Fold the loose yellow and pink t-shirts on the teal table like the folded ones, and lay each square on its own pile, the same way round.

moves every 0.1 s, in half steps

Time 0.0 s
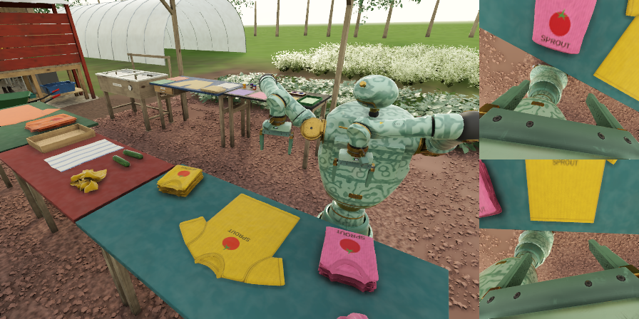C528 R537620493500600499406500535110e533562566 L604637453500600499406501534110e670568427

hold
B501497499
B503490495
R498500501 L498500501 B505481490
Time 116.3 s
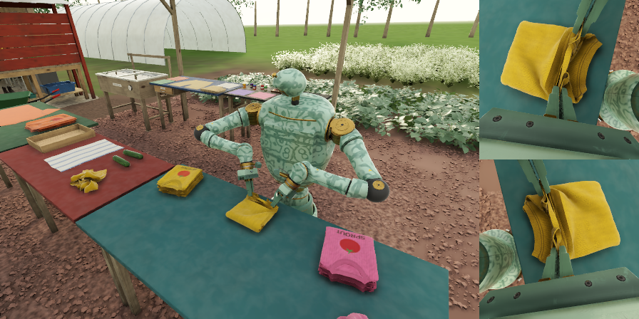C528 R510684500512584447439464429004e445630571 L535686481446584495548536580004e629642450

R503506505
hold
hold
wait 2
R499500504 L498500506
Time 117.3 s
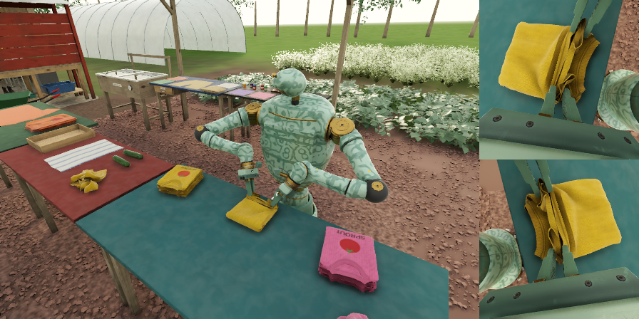C528 R511685502512584447439464429014e445631573 L536687483445584495548536580012e629644451

R503498505503500497506 L503498505502500499506
R503498505505498497500 L503498505503500497500
R501496504504498499516 L503496503503500497510
R501496504502500499500 L503496505503502497500
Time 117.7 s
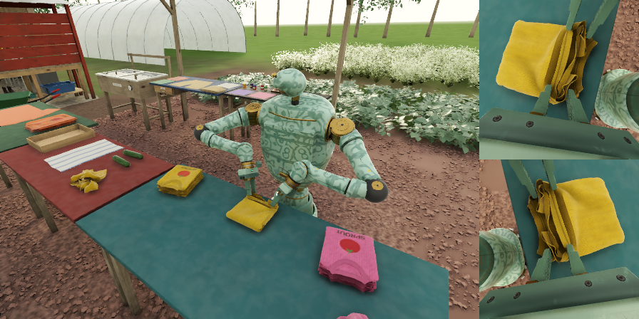C528 R511684503514585449439467428030e445630573 L537687484447585497549533581030e629643450

R505498505503500497500 L503496505505502497500
R508500510505498495500 L508500510505502497500
R512502516507498496500 L512502516505502495500
R515502521510498494500 L515502521508502494500
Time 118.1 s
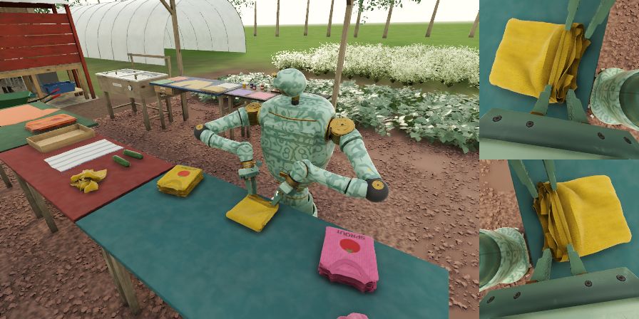C528 R513685506517587453439472426030e445629573 L538687487450586501551528581030e629642450

R517502523510498492500 L517502523510502492500
R517500523510496492500 L517502523511502491500
R517498523510496492500 L517498521511504491500
R511494522510498492500 L518492519512504493500
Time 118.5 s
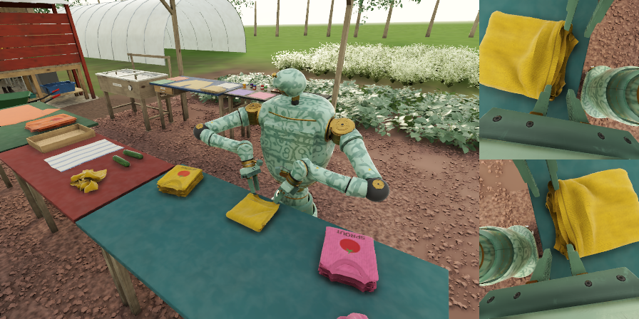C528 R517685511524589461439482423030e444628573 L542687491455589510554518582030e629641449

R505486518512498493504 L517486513512504493504
R498474514512496493500 L514474504510504492500
R489460509510496492506 L512460493510502492509
R477446500508498492500 L508446479508502492500
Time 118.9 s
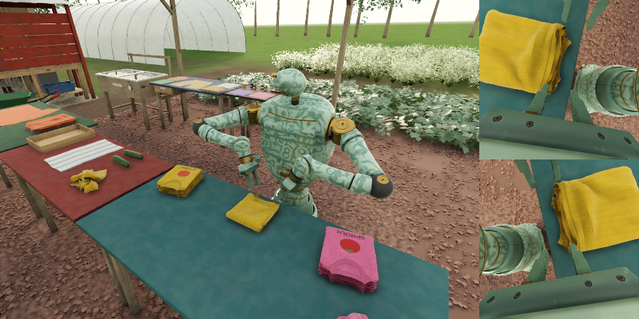C528 R515678513529590468440491420041e443622575 L545680491461590518556509582040e630636448

R468438489508498494505 L501436467508502494505
R458438472507498496500 L488436453505502495500
R453442458505498497505 L475442441505502497505
R454456448505498497500 L464456441505502497500
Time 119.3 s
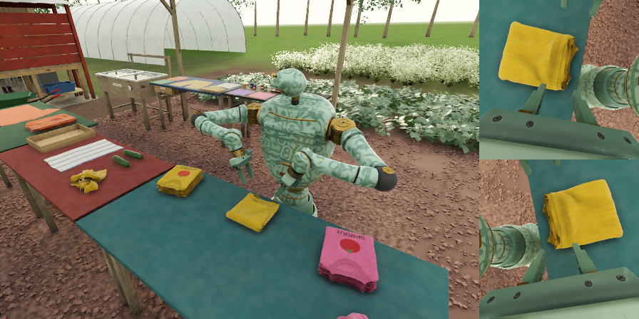C528 R506665506533591473441497419051e441613577 L541667480464590522558503582050e630626445

R460472450505498495500 L464470449505502495500
R477486469 L477486469
R492496490 L492494490502500501500
hold
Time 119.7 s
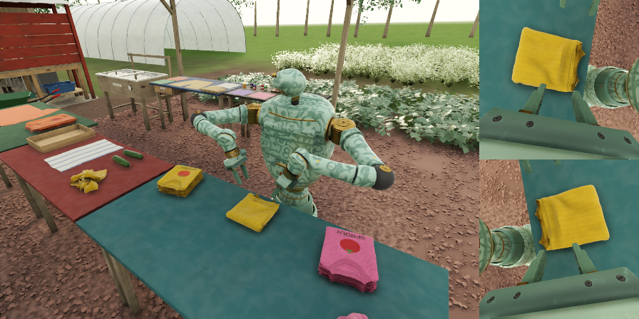C528 R502662500535590475442500419051e442611574 L537664474466590525559500581050e626623444

hold
hold
R501500502502500501500
R499500498 L497500497
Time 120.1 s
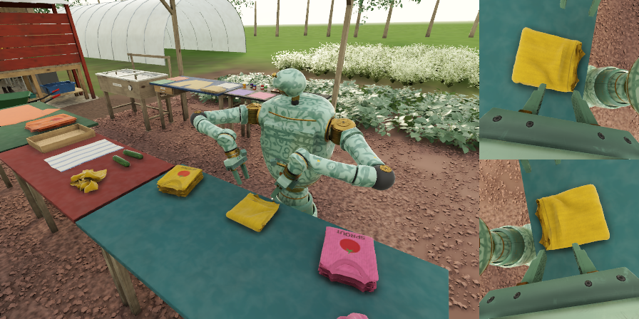C528 R502662501534591476442500419051e442611574 L537664474465590525558500581050e626623444

R493500486 L490502491501500498500
R487504472502500499503 L480504482501500496503
R480508459504500499500 L471506471
R476512452504500499500 L464510463501502496500
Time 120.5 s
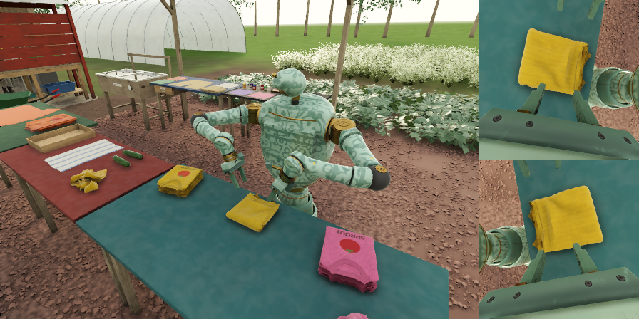C528 R498664493535591478442502419054e443611570 L532666469467591526559498581053e622624443

R473518445504500499500e514504456 L458516457503502497500
R471522440504500499500 L454520456503500497500
R471526438507500498500 L454526456503500497500
R473532441505498497500 L454530456503502497500
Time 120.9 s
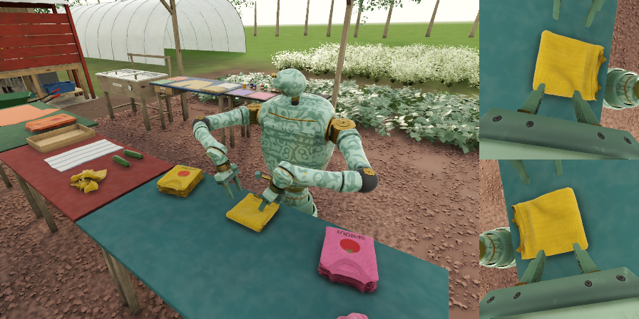C528 R492669480537591483443508418054e447613559 L522671460471591529560493580053e612626443

R474538443505498497500 L455536459505500497500
R476542452 L461540462503500497500
R482540460502500499500 L465540468503500497500
R485534471502500499500 L473534476502500499500
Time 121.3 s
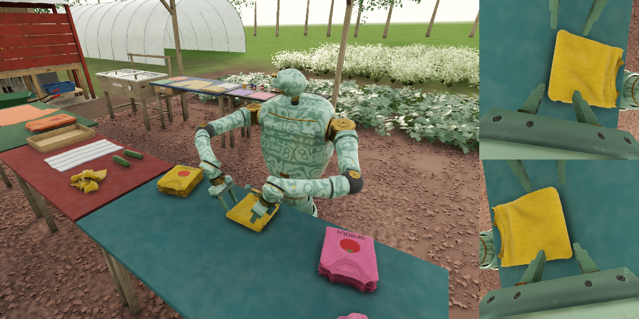C528 R487678470539591486444512418054e452619550 L514679452474591533560489579053e601630446

R491526481 L481526485
R495516488500500500500 L490516491500500500500
L497506497
R500500500 L500500500
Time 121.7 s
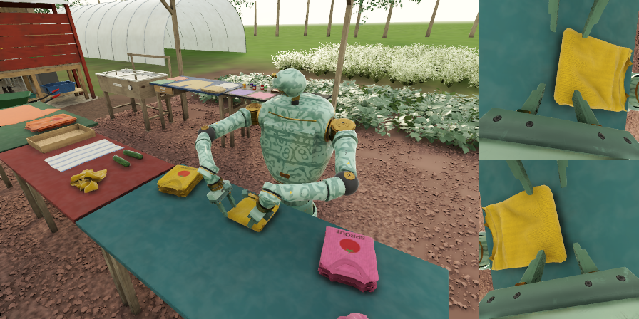C528 R486681468540591487444512418054e455622547 L512683450474591533560488579053e597632447

hold
hold
R500502500 L500502500
R500506500 L499506502
R502510501 L501508502
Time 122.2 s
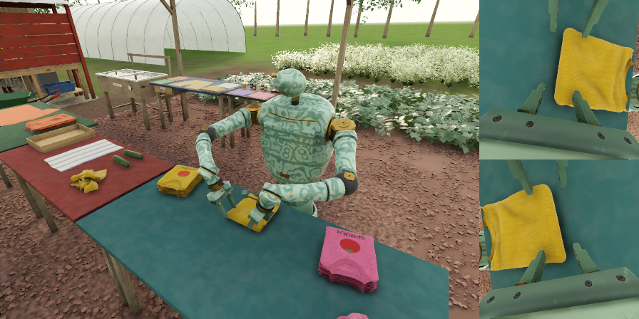C528 R486682468540591486444512418054e455622547 L512684450474591533560488579053e597632447

R502510501 L501510502
R501510502 L502510501
R501510502 L501510502
R502510501 L501510502
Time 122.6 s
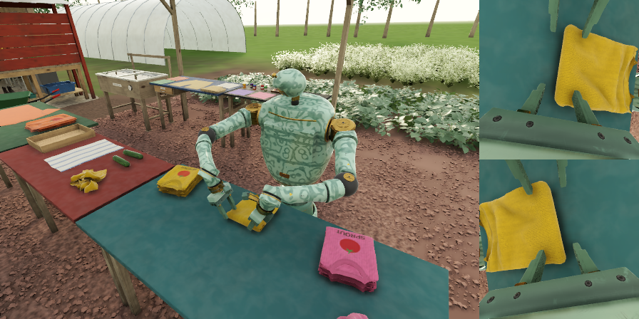C528 R486684468539591486444512418054e455624547 L512686450474591533560488579053e597633448

R502510501 L501510502
R502508501 L502510501
R499508502 L501510502
R499510502498500499500 L501510502
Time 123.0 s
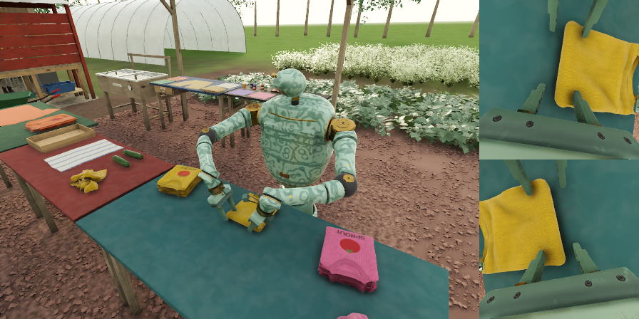C528 R486687468540591486444512418054e456625546 L513689451474591533560488579053e597635448

R502510501 L501510502
R502510501 L501510502
R502510501 L501510502
R501508502 L500508500
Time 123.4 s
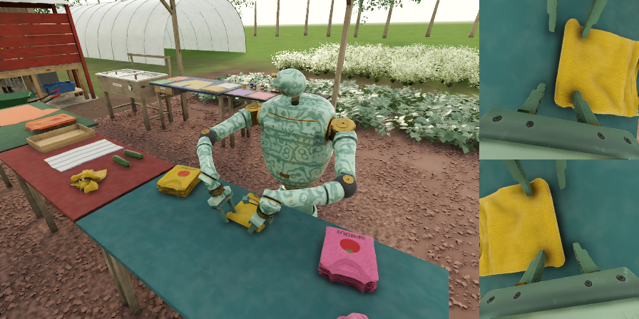C528 R487689468540591486444512418054e456627547 L513691451474591533560488579053e597636449

R499508502 L500506500
R500508500 L500506500
R502506501 L502508501
R502506501 L502508501
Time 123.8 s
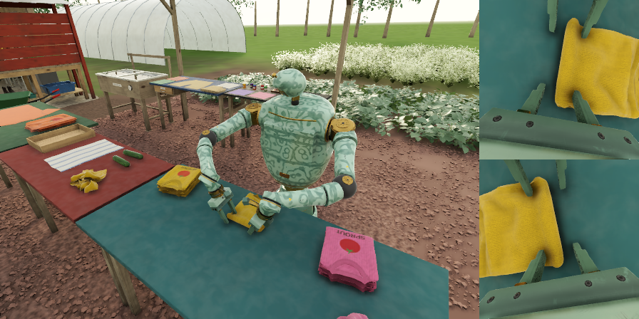C528 R487691468540591486444512418054e456628547 L513693451474591533560488579053e597637449

R499508502 L500508500
R499510502 L500508500
R500498500 L502498501
L500494500
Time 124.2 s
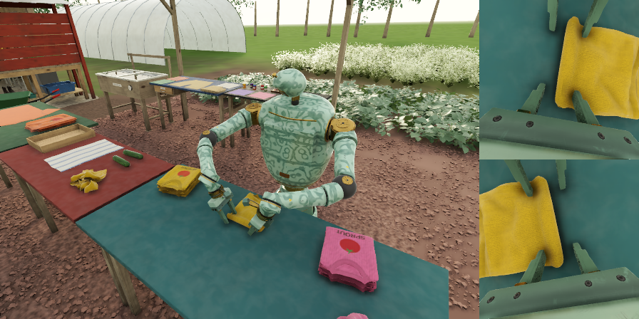C528 R487691468540591486444512418054e456628547 L513693451474591533560488579053e597637449

hold
hold
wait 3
R501502502 L501502502
R501504502 L502506501
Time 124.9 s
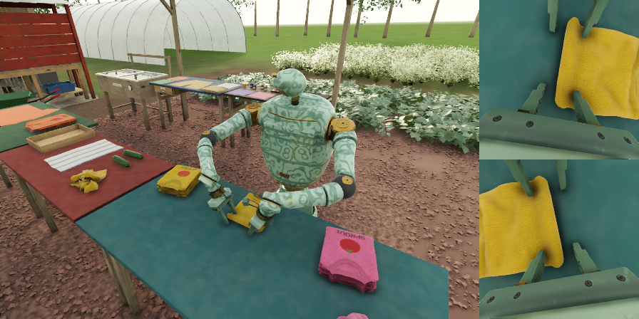C528 R487691468540591486444512418053e456628547 L513693451474591533560488579053e597637449

L500508500
R500504500 L500506500
R501506502 L500506500
hold
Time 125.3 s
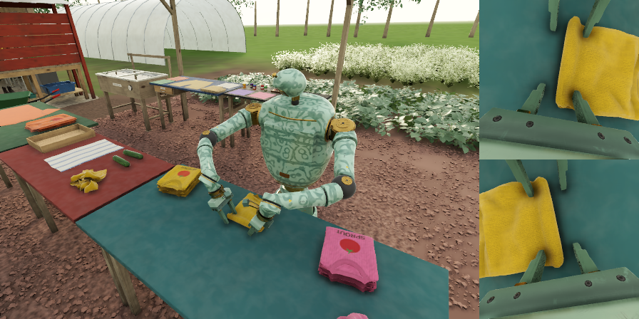C528 R487691468540591485444511418054e456628547 L513694451474591533560488579054e597638450

hold
R501506502500500500494 L502506501499500502494
L503506503
R503504505502500501494 L503506503498500499494
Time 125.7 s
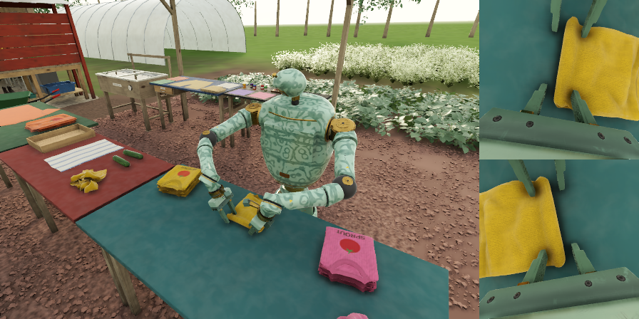C528 R487691468540590485444512418042e456629547 L513694451473590534560488579042e597638450

R505506505 L503506505
R503506505500500500494 L505506505498500499494
R504504507 L505506505
R505506505499500502494 L505506505500500500494
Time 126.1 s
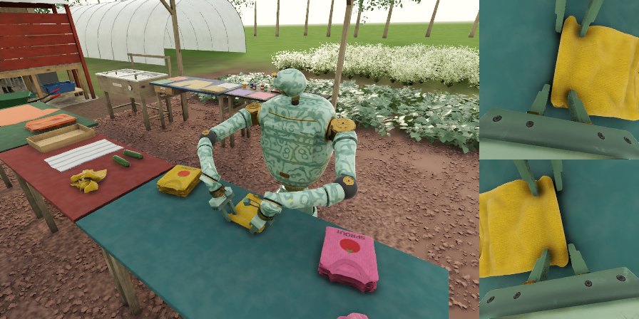C528 R488691469540590486444512418030e456628548 L513694452474590533560488579030e598638449

R503506505 L505506505
R503506505500500500494 L505508505498500499494
R504504507 L504506507
R505506505500500500494 L504508507498502499494
